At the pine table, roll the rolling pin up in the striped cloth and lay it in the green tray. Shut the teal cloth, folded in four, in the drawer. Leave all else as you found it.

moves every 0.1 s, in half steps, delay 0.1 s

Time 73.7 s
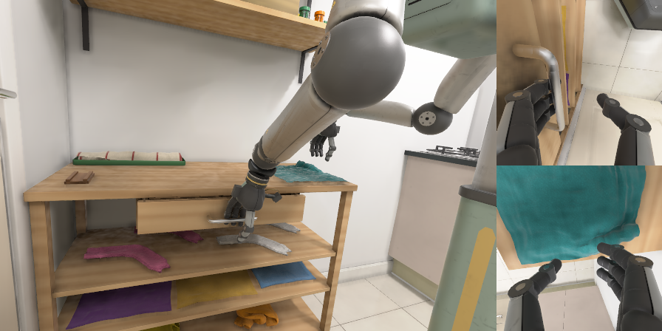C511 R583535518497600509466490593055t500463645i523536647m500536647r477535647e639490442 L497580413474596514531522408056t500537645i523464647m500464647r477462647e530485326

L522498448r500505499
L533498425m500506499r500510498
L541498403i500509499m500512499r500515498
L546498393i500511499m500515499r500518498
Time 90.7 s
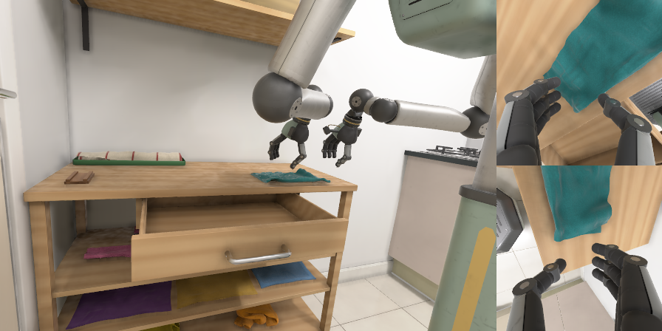C511 R586533486489591540466459585040t500470645i523528646m500528646r477528646e675490443 L534536472477594524586532460058t500539645i523463647m500463647r477463646e513491378

R530492517494500499500 L521496529498450482500
R531492516494502499500 L521496529499448479500
R531490518 L520496528498450482500
R531490518497500499500 L520496528498450482500
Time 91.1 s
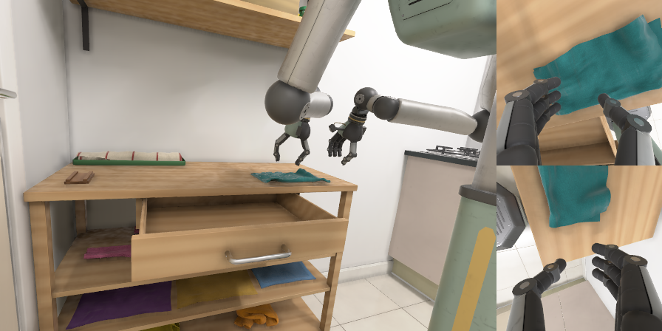C511 R592531490489593536467462587040t500470645i523528646m500528646r477528646e676493435 L539536479483597515598518495058t500539645i523463647m500463647r477463646e520491390

R530492517494500499500 L518496529499452484500
R527494513494500499500 L516496525499456484500
R519492512 L512496519500468488500
R513494506499500498500 L508498509500478493500
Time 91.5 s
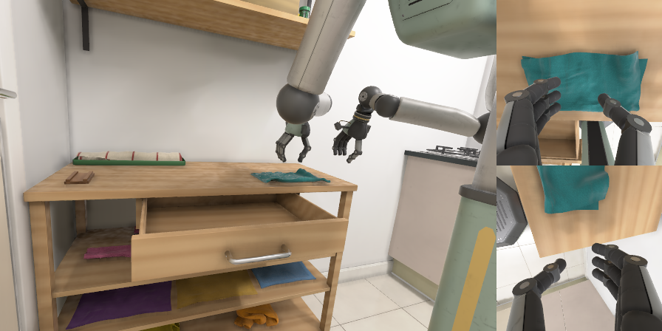C511 R598530494489594533466466588040t500470645i523528646m500528646r477528646e675495429 L543535485491599509595506529058t500539645i523463647m500463647r477463646e527491399

R506496501 L504498502
hold
L500498500500500500500
hold
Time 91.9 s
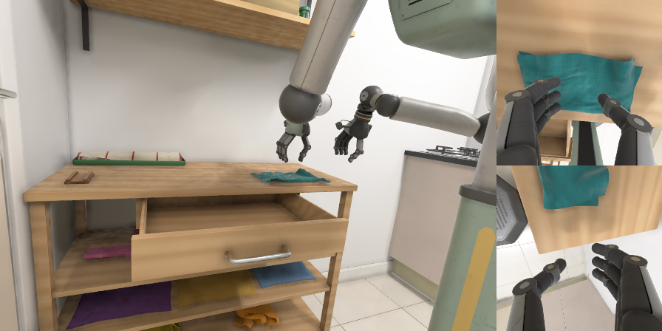C511 R600529495490594532466466588040t500470645i523528646m500528646r477528646e675495429 L543535486493599509593504536058t500539645i523463647m500463647r477463646e529490401

hold
L501498497
hold
R499498498
R497498499 L500498496
hold
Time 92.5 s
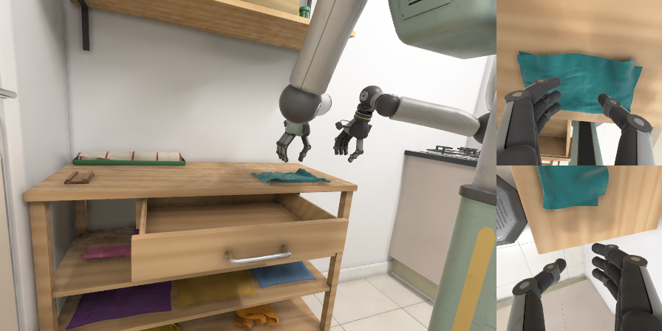C511 R599529495490594532466466588040t500470645i523528646m500528646r477528646e675495429 L543535486493599509593504536058t500539645i523463647m500463647r477463646e529490401

hold
hold
L499504498499500498500
L498514497
L497526492496500498500
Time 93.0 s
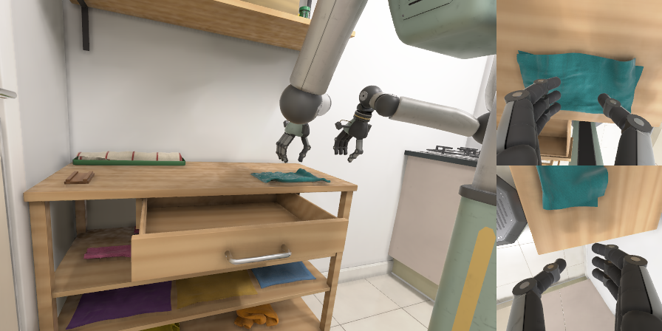C511 R599529495490594532466466588040t500470645i523528646m500528646r477528646e675495429 L543536485493599508593503536058t500539645i523463647m500463647r477463646e530491401

L495534489495500496500
L494540490494500494500
L495542489492500495500
L495542489493500497500
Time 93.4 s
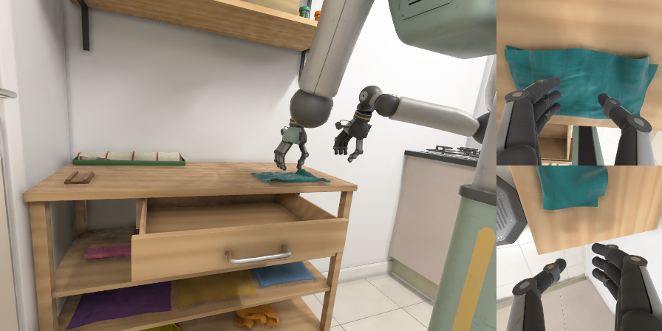C511 R599529495490594532466466588040t500470645i523528646m500528646r477528646e675495429 L542544483497600504593502536058t500539645i523463647m500463647r477463646e536492399

L494540490495500496500
L496530490
L497516492499500498500
L498508494
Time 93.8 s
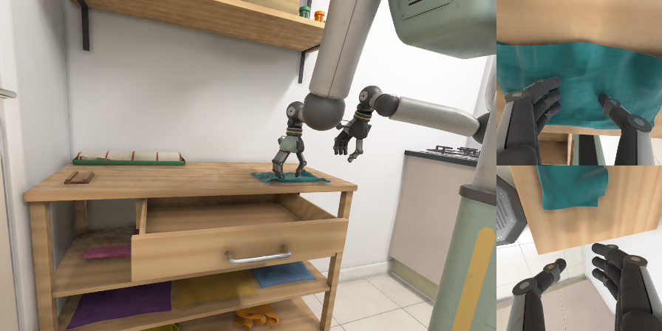C511 R599529495490594532466466588040t500470645i523528646m500528646r477528646e675495429 L541552482499600500593501536058t500539645i523463647m500463647r477463646e542493398

hold
hold
Lt500497500i500504500m500504500r500503500
L500504496498500501500t500495500i500505500m500505500r500505500
hold
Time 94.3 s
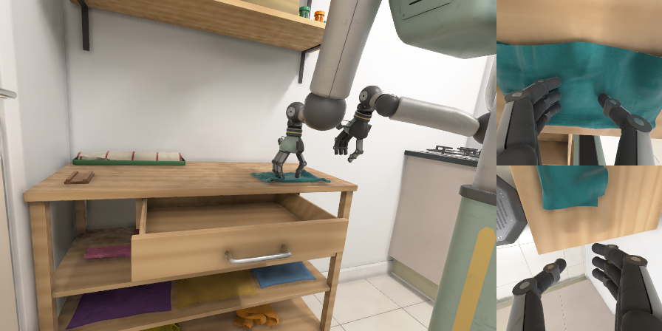C511 R599529495490594532466466588040t500470645i523528646m500528646r477528646e675495429 L541552482499600500593501535057t500539645i523464647m500464647r477464646e543493398

Lt500495500i500505500m500505500r500505500
Lt500495500i500505500m500505500r500505500
Lt500495500i500505500m500505500
Lt500495500i500505500m500505500r500505500
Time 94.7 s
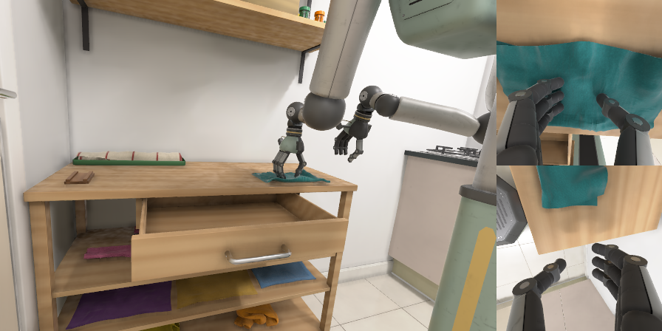C511 R599529495490594532466466588040t500470645i523528646m500528646r477528646e675495429 L541552482499600500593501535049t500536645i523469647m500469647r477469646e543493398

Lt500495500i500505500m500505500r500505500
Lt500495500i500505500m500505500
Lt500495500i500505500m500505500r500505500
Lt500495500i500505500m500505500r500505500
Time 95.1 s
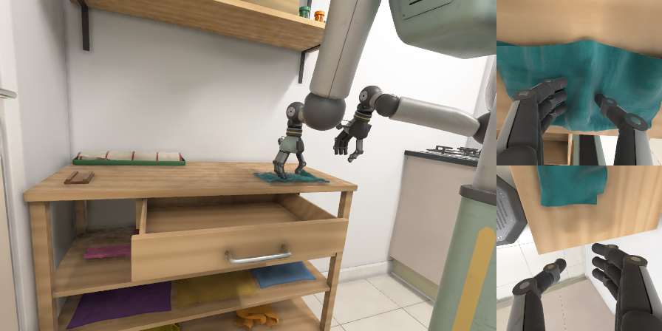C511 R599529495490594532466466588040t500470645i523528646m500528646r477528646e675495429 L541552482499600500593501535041t500533645i523474647m500474647r477474646e543493398

Lt500495500i500505500m500505500
Lt500495500i500505500m500505500r500505500
Lt500495500i500505500m500505500r500504500
Lt500495500i500505500m500505500r500504500
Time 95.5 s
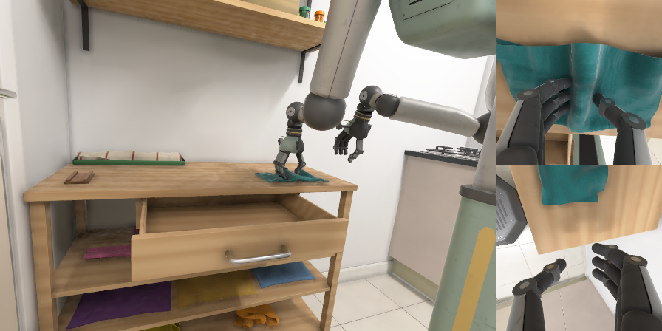C511 R599529495490594532466466588040t500470645i523528646m500528646r477528646e675495429 L541552482499600500594501535033t500530645i523479647m500479647r477478646e543493398

Lt500495500i500505500m500505500r500505500
Lt500495500i500505500m500505500
Lt500495500i500505500m500505500r500504500
Lt500495500i500505500m500505500r500505500
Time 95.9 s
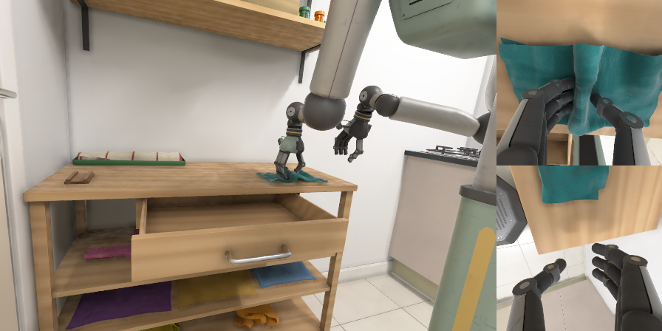C511 R599529495490594532466466588040t500470645i523528646m500528646r477528646e675495429 L541552482499600500594501535024t500526645i523485647m500484647r477483646e543493398

Lt500495500i500505500m500505500
Lt500495500i500505500m500505500r500505500
Lt500495500i500505500m500505500r500505500
Lt500495500i500505500m500505500r500505500
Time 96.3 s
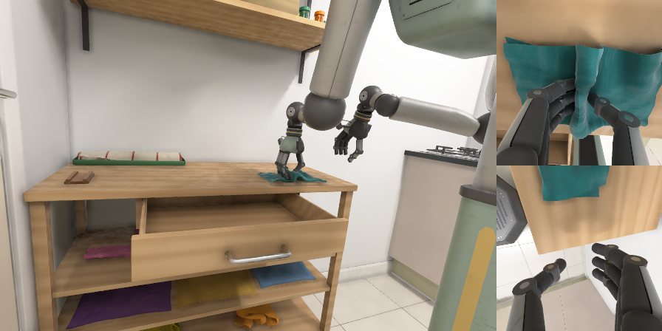C511 R599529495490594532466466588040t500470645i523528646m500528646r477528646e675495429 L541552482499600500594501535014t500521645i523490647m500489647r477488646e543493398

Li500505500m500505500r500505500
Lt500496500i500505500m500505500r500505500
Lt500496500i500505500m500505500r500505500
Lt500496500i500505500m500505500r500505500
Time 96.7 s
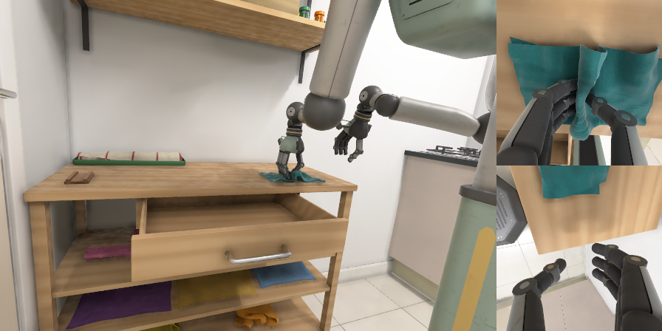C511 R599529495490594532466466588040t500470645i523528646m500528646r477528646e675495429 L541552482499600500594501535005t500517645i523495647m500495647r477493646e543493398

Lt500496500i500503500r500505500
Lt500499500i500501500m500501500r500502500
Lt500494498i500503499m500504498r500502499
Lt500489496i500505498m500507497r500504498
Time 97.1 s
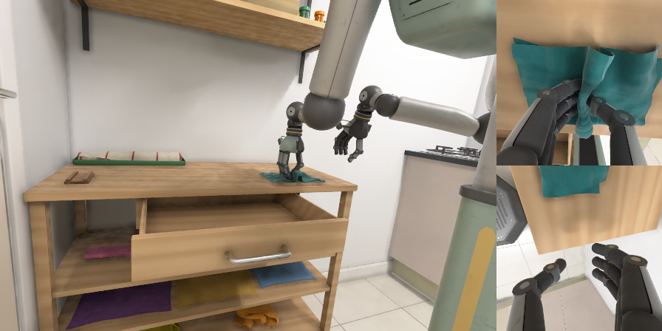C511 R599529495490594532466466588040t500470645i523528646m500528646r477528646e675495429 L541552482499600500594501535002t500516645i523499647m500497647r477498647e542493399

Lt500486494i500507496m500509496r500506496
Li500506497r500506497
Lr500504498
L499498498500500500500
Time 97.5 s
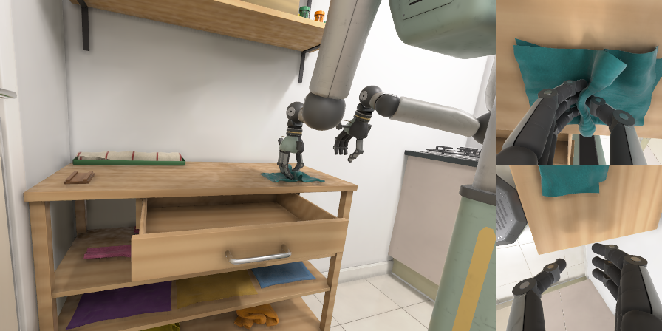C511 R599529495490594532466466588040t500470645i523528646m500528646r477528646e675495429 L541552482499600500594501535001t500515644i523503645m500496647r477502644e542493399

L499494498
L500488496501500502500
L498470494505500504500
L497450492508500505500
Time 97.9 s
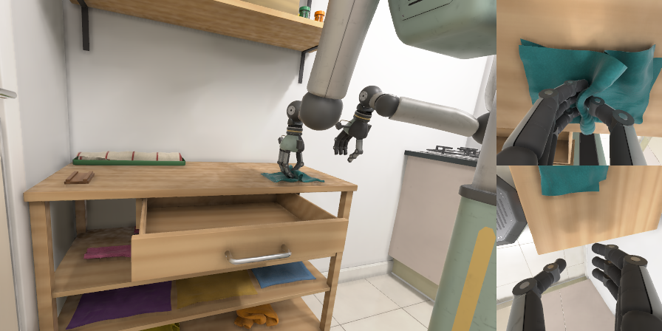C511 R599529495490594532466466588040t500470645i523528646m500528646r477528646e675495429 L541550481498600500594502535000t500513644i523504645m500495648r477502644e541493398

L489436483509498504500
L483428473510498505500
L478422462511500507500
L474420452513500509500
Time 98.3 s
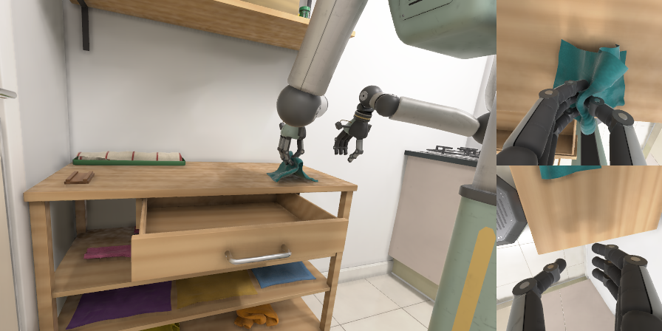C511 R599529495490594532466466588040t500470645i523528646m500528646r477528646e675495429 L539535478494599508593503536000t500513644i523504644m500495648r477503644e527492394

L469432444510500508500
L463448434507500507500
L456470419503498505500
L449490404500498504500
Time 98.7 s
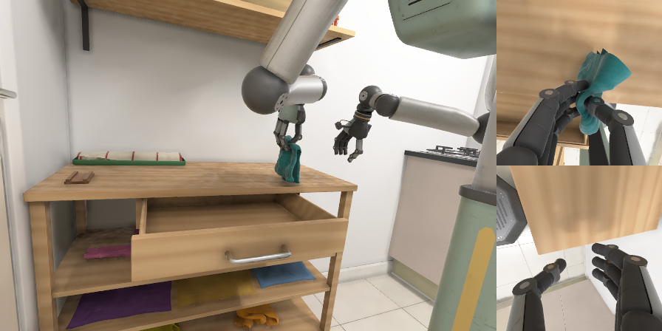C511 R599529495490594532466466588040t500470645i523528646m500528646r477528646e675495429 L531522465488598516593506537000t500512644i523504644m500495648r477503644e507487385

L445504398t500490496e452476405
L444508396499500503500
L444508396498500504500e479474392
L444508396e503480382
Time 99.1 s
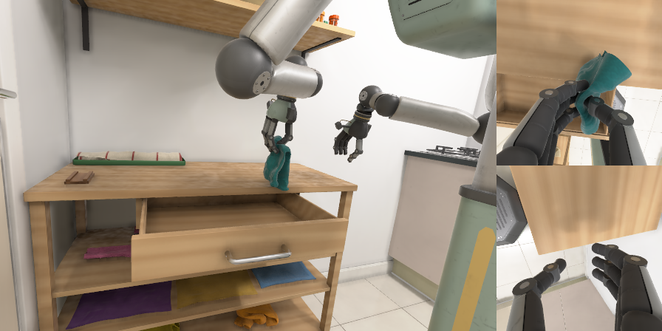C511 R599529495490594532466466588040t500470645i523528646m500528646r477528646e675495429 L518523443485598516592508537000t500512644i523505644m500495648r477503644e496481364

L446508397498498504500e534488374
L447508398e558494375
L445514402498500504500e588502388
L445524414494500506500e615516416
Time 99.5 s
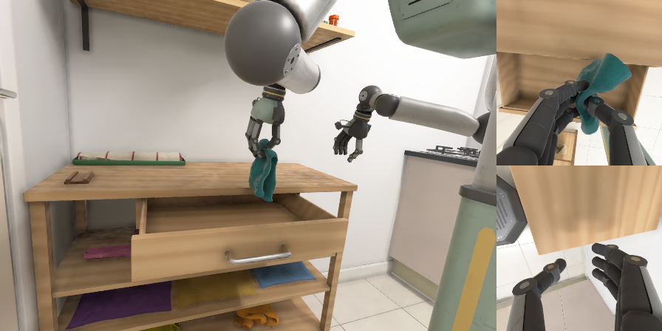C511 R599529495490594532466466588040t500470645i523528646m500528646r477528646e675495429 L506525420484598515592510538000t500512644i523505644m500494648r477503644e503478337

L447542432489498505500e615526453
L452560450483498503500e579526495
L455574467481498503500e542524518
L458582475478498502500e525524532
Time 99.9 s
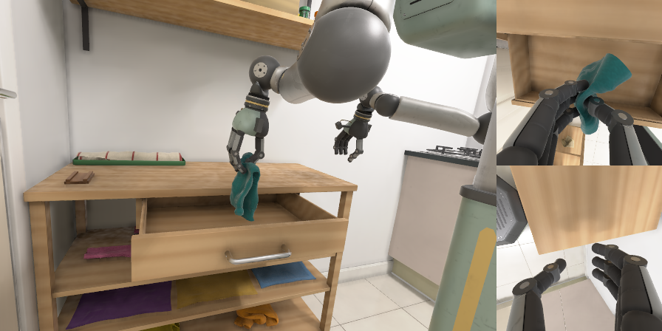C511 R599529495490594532466466588040t500470645i523528646m500528646r477528646e674495429 L495535406482598505592515537000t500512644i523505644m500494648r477503644e525483326

L476576484480500506500e508518528
L501566494484500508500e493508519
L529558505489500512500e469500515
L550552516492500514500e440490517
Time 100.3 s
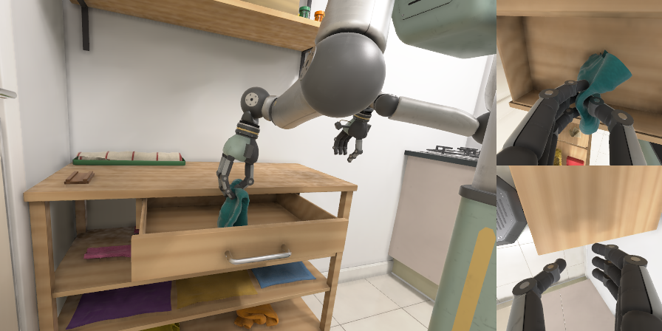C511 R599529495490594532466466588040t500470645i523528646m500528646r477528646e675495429 L491551404478597492591524535000t500512644i523505644m500494648r477503644e528487332

L559548522494500516500e419486530
L562550523494500516500e416486546
L562548520495500515500e429494567
L565548520495500515500e445502585
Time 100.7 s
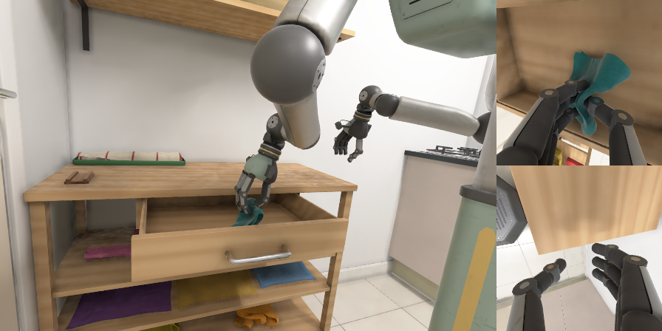C511 R599529495490594532466466588040t500470645i523528646m500528646r477528646e675495429 L503562408466593487587537533000t500512644i523505644m500494648r477503644e511484338

L562544520494500513500e470510590
L561544518494500513500e495516589
L557538516496498512500e511518578
L545528514496500509500
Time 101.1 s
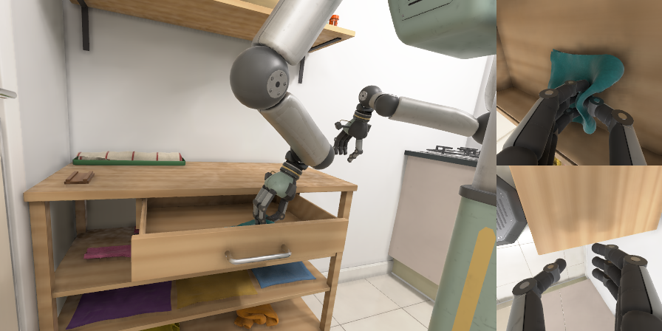C511 R599529495490594532466466588040t500470645i523528646m500528646r477528646e675495429 L515572413455588483582548531000t500512644i523505644m500494648r477503644e503486358

L532518510497500507500
L522510505498500504500
hold
L504500500500500500500
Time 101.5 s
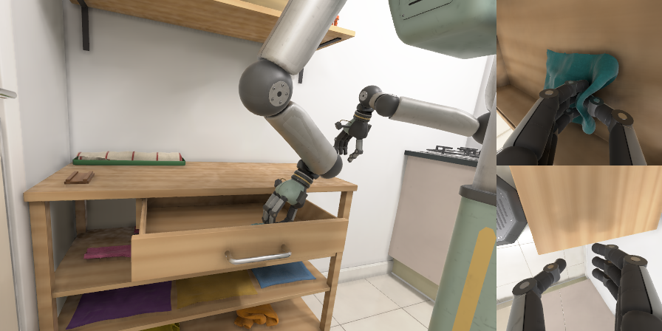C511 R599529495490594532466466588040t500470645i523528646m500528646r477528646e675495429 L521576415451585481579553531000t500512644i523505644m500494648r477503644e506488368

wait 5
L502500499
hold
hold
hold
hold
Le499498487
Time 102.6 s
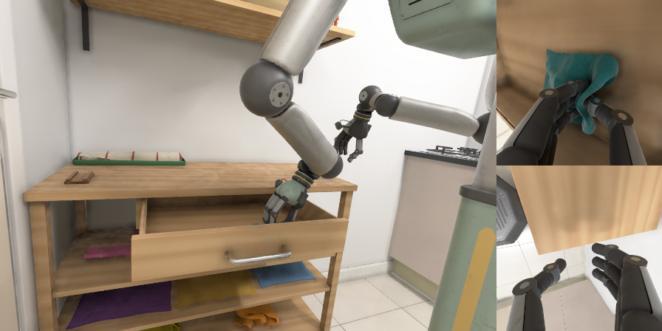C511 R599529495490594532466466588040t500470645i523528646m500528646r477528646e675495429 L521576415451585481579553531000t500512644i523505644m500494648r477503644e507488369

Le497498481
Le497498483
L502498499t500491497i500500499m500510496r500499500e498498485
L503496501t500499499i500490502m500500498r500490502e498498489
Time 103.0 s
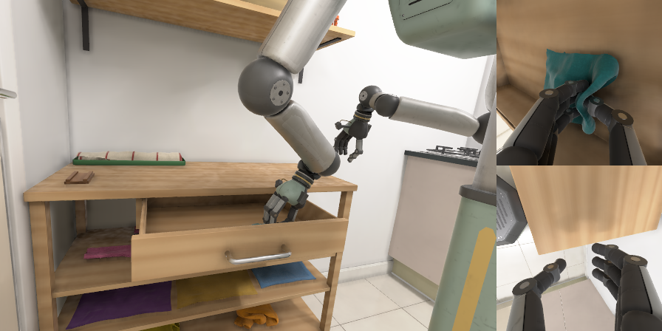C511 R599529495490594532466466588040t500470645i523528646m500528646r477528646e675495429 L521576415451585481579553531000t500512644i523505644m500494648r477503644e506488366

L504494502t500510501i500478503m500486499r500478503e498498497
L506492501t500516501i500475502m500481499r500480502
L507490500t500517501i500481501m500481499r500480501
L507488500501500497500t500511501i500485500r500487500
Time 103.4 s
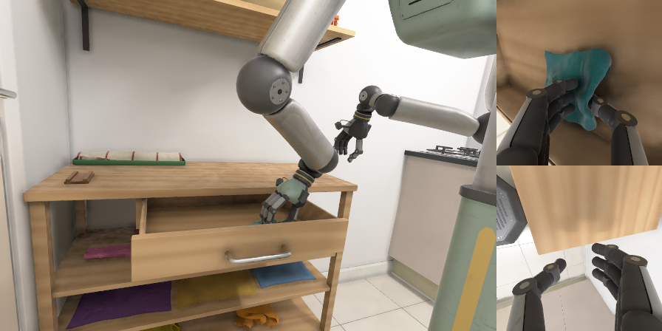C511 R599529495490594532466466588040t500470645i523528646m500528646r477528646e675495429 L522575416451585481579552531020t500520645i523485647m500482647r477485647e505487365

L508488502502500492500t500505500m500495500
L513488501507500481500m500498500
L515486502511500472500i500498500
L518484505513500468500
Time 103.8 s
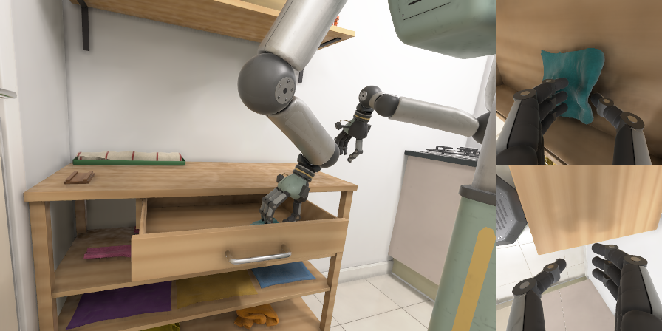C511 R599529495490594532466466588040t500470645i523528646m500528646r477528646e675495429 L525573416460590484584543532036t500528645i523474647m500474647r477475647e506487360

L517488508513500468500
L518494510513500468500
L516502511516500469500
L515514509514500470500e690506475
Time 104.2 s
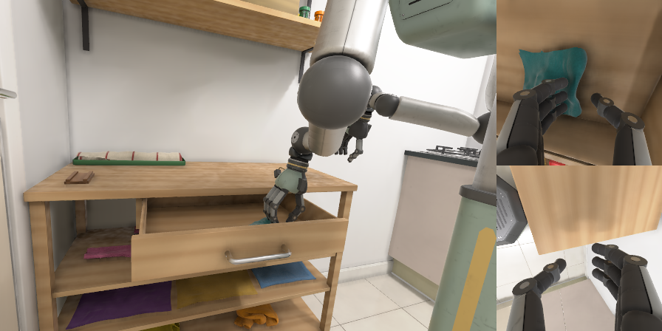C511 R599529495490594532466466588040t500470645i523528646m500528646r477528646e675495429 L529571418484598493592518535036t500528645i523474647m500474647r477474647e529491341

L516520506513500473500e673498511
L513516506509500480500e619494527
L510502501505500490500
L502470499501500502500
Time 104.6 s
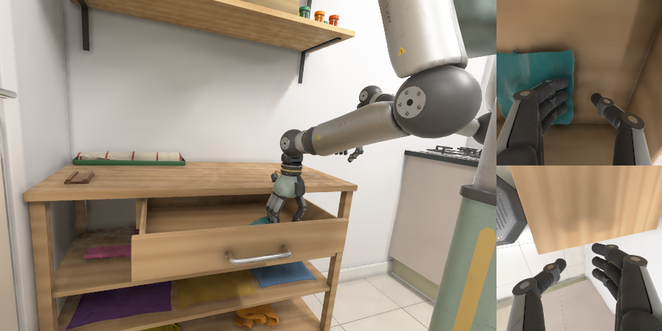C511 R599529495490594532466466588040t500470645i523528646m500528646r477528646e674495429 L532575419502600500593498536036t500528645i523474647m500474647r477474647e565492341

L495442492500500512500
L485426476503500517500
L479420466506498517500
L474418462506498517500
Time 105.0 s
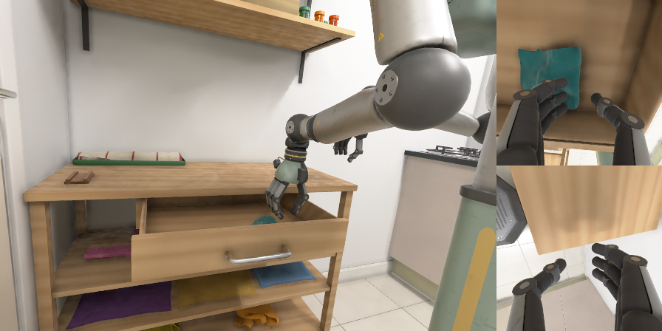C511 R599529495490594532466466588040t500470645i523528646m500528646r477528646e675495429 L530562416493600502593506536036t500528645i523474647m500474647r477474647e553489332

L472420463507498515500
L475434468506498513500
L483456477504500510500
L493476488
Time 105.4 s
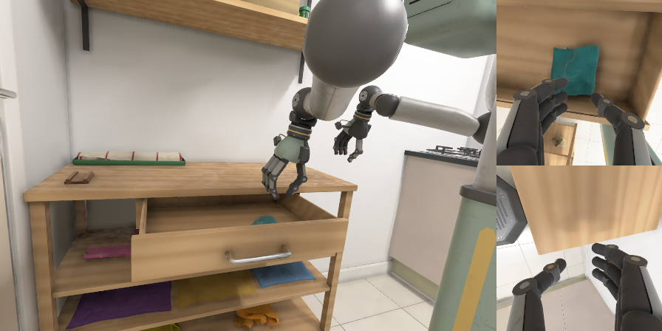C511 R599529495490594532466466588040t500470645i523528646m500528646r477528646e674495429 L524547410482598507592514537036t500528645i523474647m500474647r477474647e525479320

hold
hold
L502500499
L500500496
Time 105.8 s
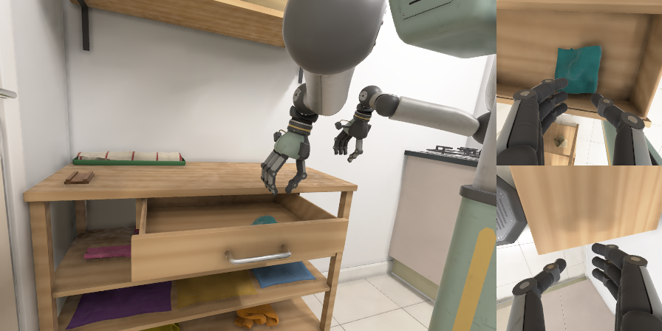C511 R599529495490594532466466588040t500470645i523528646m500528646r477528646e674495429 L524545409481598507592515537036t500528645i523474647m500474647r477474647e519477320

L500502481
L498504463
L499506442501500497500
L498508430
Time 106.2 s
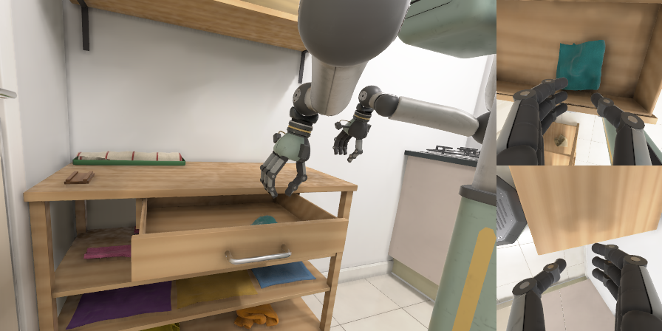C511 R599529495490594532466466588040t500470645i523528646m500528646r477528646e675495429 L523546404482598507592514536036t500528645i523474647m500474647r477474647e523475316

L498508426e663460444
L494508428e675454470
L491510430498500501500e677458499
L491512425e660460524
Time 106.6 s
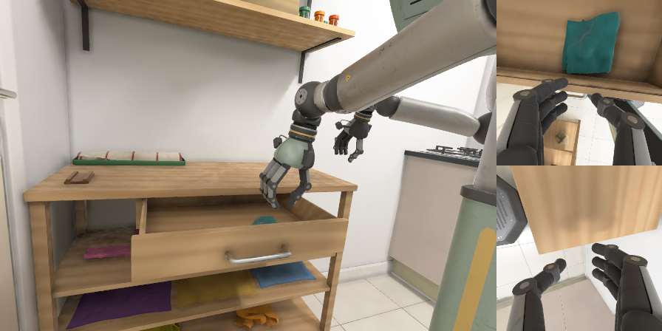C511 R599529495490594532466466588040t500470645i523528646m500528646r477528646e675495429 L522548388483598507592513537036t500528645i523474647m500474647r477474647e560468304

L491514418499500498500e612462524
L495518413498500497500e560468509
L500536422
L502554440501500497500
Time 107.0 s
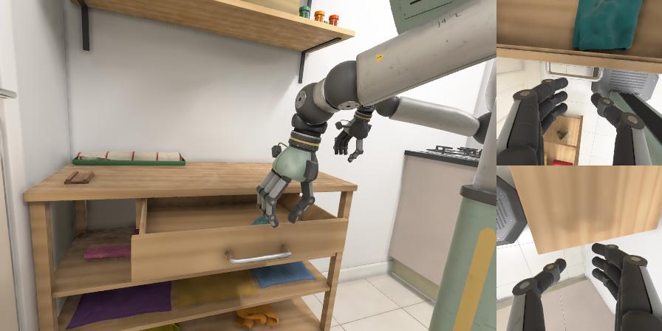C511 R599529495490594532466466588040t500470645i523528646m500528646r477528646e674495429 L521551370484599505592513537036t500528645i523474647m500474647r477474647e586460308

L501572461
L503584479
L503582493
L500570504
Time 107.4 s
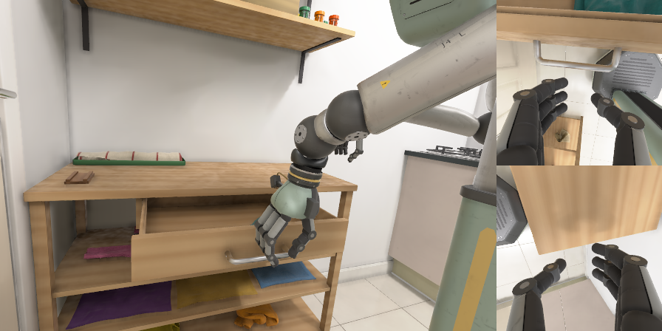C511 R599529495490594532466466588040t500470645i523528646m500528646r477528646e674495429 L521568362485599505592512537036t500528645i523474647m500474647r477474647e585460308

L492550521
L485530540501500502500
L477514557505500504500
L470504583510502505500
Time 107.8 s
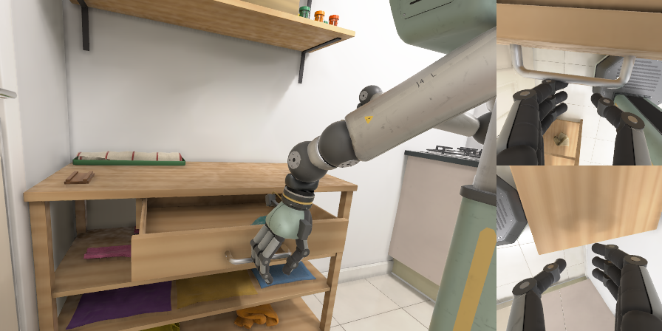C511 R599529495490594532466466588040t500470645i523528646m500528646r477528646e674495429 L520578366485599505592512538036t500528645i523475646m500474647r477474647e581468312

L461502610514504503500i500498501e464552537
L456502620514506503500e459554540
L454502622514506503500i500498502e461554546
L456502620513506506500e460552549
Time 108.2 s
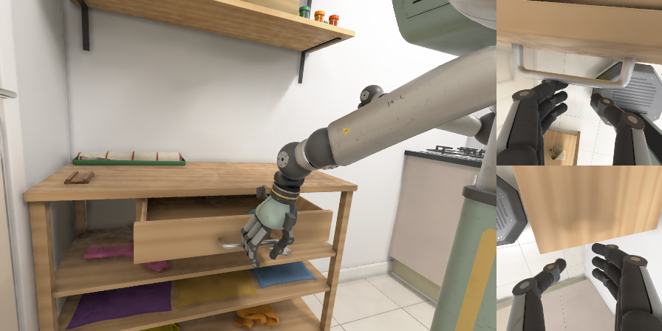C511 R599529494490594533466466588040t500470645i523528646m500528646r477528646e674495429 L513578384481597513591512540036t500528645i523475645m500474647r477474647e577475318

L457500615512506504500e459548552
L459500611512506504500i500497502e460546553
L463498599509506504500e463538550
L469498586507508500500e464534544
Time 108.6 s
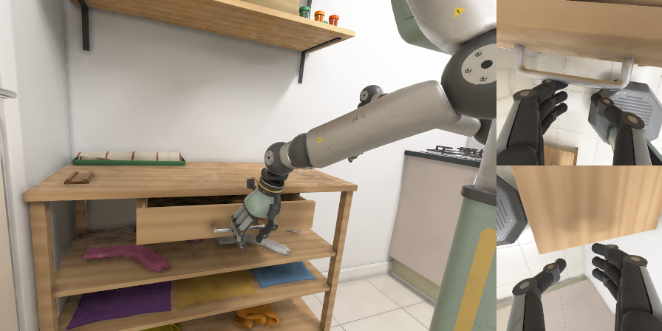C511 R599529494490594533466466588040t500470645i523528646m500528646r477528646e675495429 L506579403477595520590513542036t500528645i523475646m500474647r477474647e571484327

L474496571504508500500
L478496559
L482496550
L487496539
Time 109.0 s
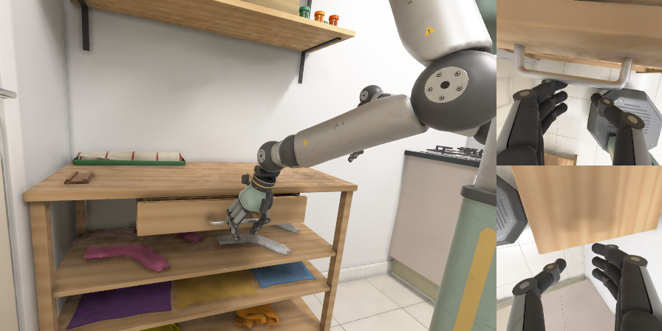C511 R599529494490594533466466588040t500470645i523528646m500528646r477528646e675495429 L502579413477595522590512541036t500528645i523474646m500474647r477474647e566489334

L490496530i500497502
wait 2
Li500498501
L490496525
L488496529
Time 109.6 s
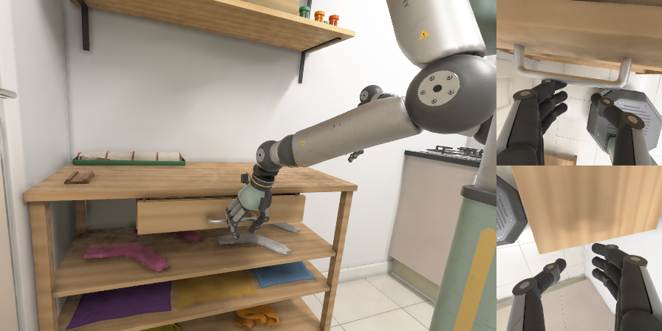C511 R599529494490594533466466588040t500470645i523528646m500528646r477528646e675495429 L502579414477595522590512541036t500528645i523473647m500474647r477474647e565489335

L489496531
L489496531i500498501
L489496528
L489496528
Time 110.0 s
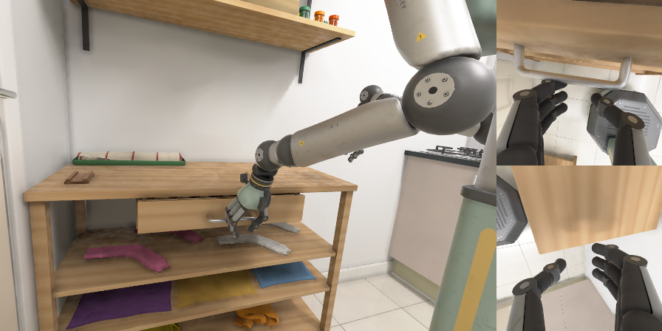C511 R599529494490594533466466588040t500470645i523528646m500528646r477528646e675495429 L501579415477595522590512541036t500528645i523474647m500474647r477474647e564490336

L489496528
L489496531i500498501
L489496531
L490496530
